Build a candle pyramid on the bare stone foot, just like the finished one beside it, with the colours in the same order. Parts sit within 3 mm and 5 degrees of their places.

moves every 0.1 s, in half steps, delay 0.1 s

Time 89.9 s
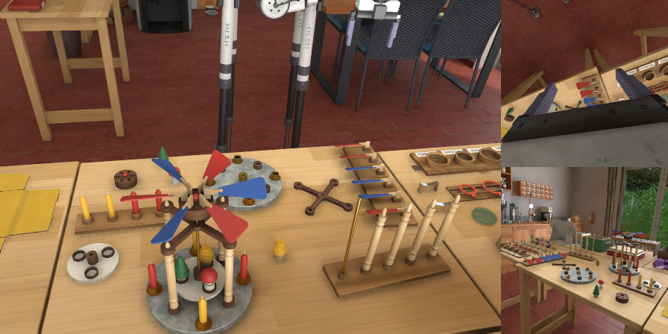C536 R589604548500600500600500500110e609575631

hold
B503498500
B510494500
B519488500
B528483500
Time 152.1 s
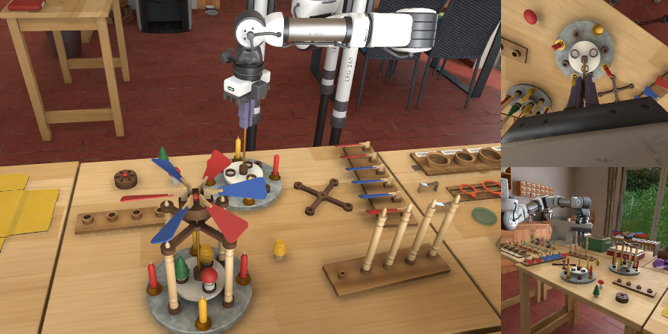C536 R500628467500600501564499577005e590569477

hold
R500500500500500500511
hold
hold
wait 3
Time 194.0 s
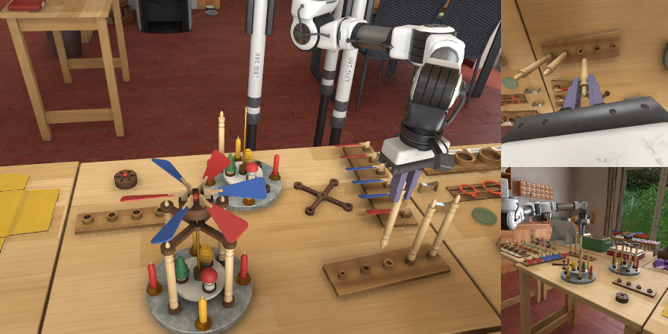C536 R572625407501600500407501464015e610578489

R434466579
R432468580
R432470580
R432470580
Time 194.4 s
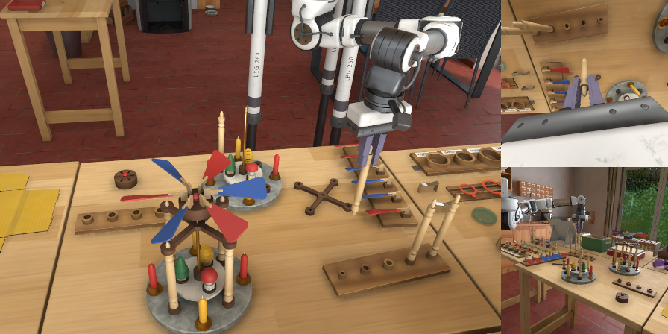C536 R558617424501600500407501464015e613574494

R434470582
R434472582
R432474580
R431476581
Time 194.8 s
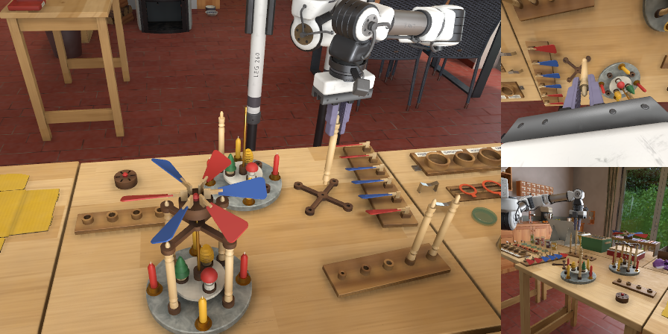C536 R543611441501600500407501464015e613569496

R430480584
R430488584
R429496582
R429508582e476488480
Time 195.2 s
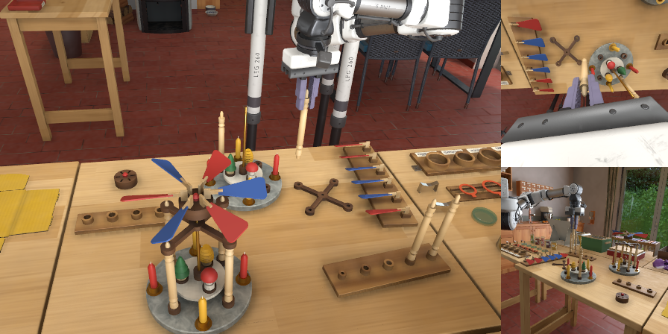C536 R529607459501600500407501464015e610563495

R432524580
R439544572
R445560563
R459572547
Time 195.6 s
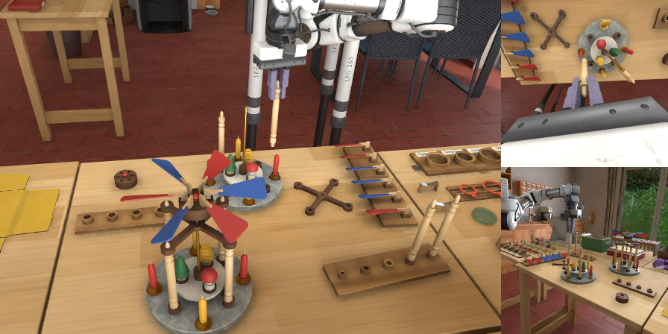C536 R515614476501600500407501464015e603562489

R474574530
R488562515
R496542505
R500520500
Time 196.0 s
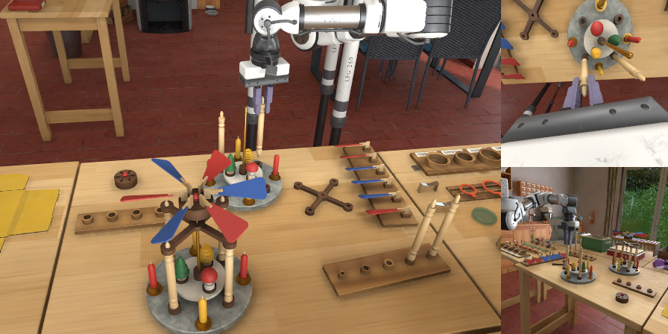C536 R510629482501600500407501464015e600565486

R500506500
hold
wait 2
R499502498
R499506498
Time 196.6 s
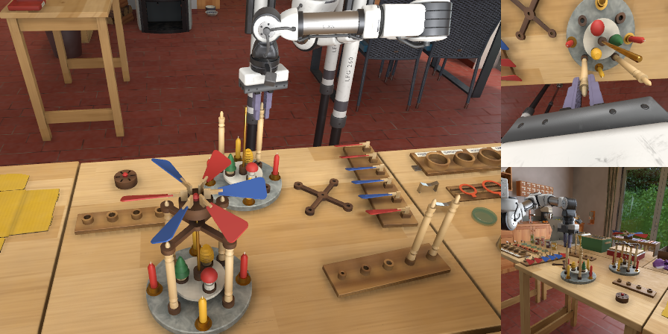C536 R510630482500600500407500464015e600565486

R499508498
R500510500e502512496
R500510500
R500510500
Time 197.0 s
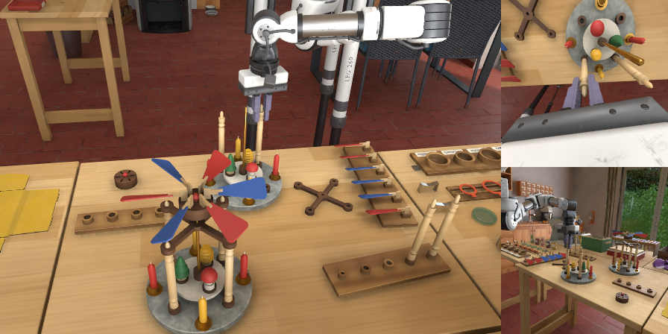C536 R510632482500600500407500464015e600567485

R500510500
R500510500
R500510500
R500510500
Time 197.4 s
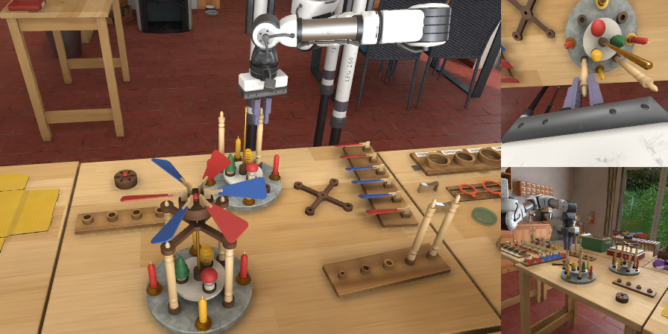C536 R510634482500600500407500464015e600568484

hold
hold
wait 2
R500502500500498500511
hold
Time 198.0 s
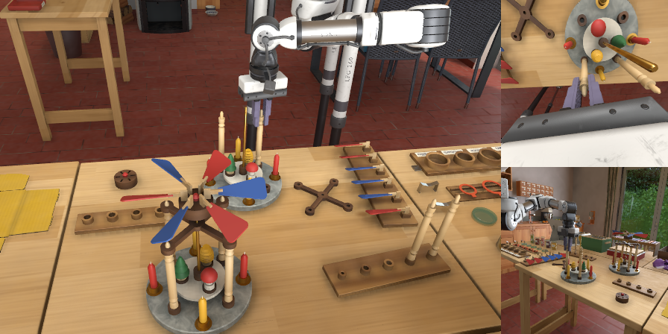C536 R510635482500600500407500464015e600568484

hold
hold
R500500500
R500486500
